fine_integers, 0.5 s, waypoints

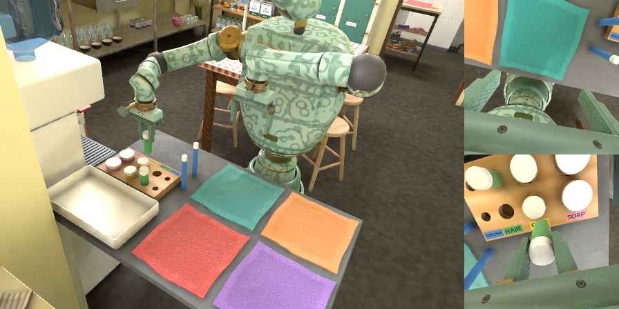R 455 -348 139, 0 0 -100, -2 -100 0, 29. L 349 -14 277, 0 0 -100, 0 -100 0, 110. Base. Camera 1213 346 816, -74 -35 -58, -49 86 11
45474,-34792,13886,-31379,326,15,2908,34851,-1394,27706,-31405,-4,6,11000,0,0,0

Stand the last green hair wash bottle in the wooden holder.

48893,-28226,11918,-31355,320,-39,2420,34841,-1394,27705,-31415,-3,5,11000,-2,-9,-5
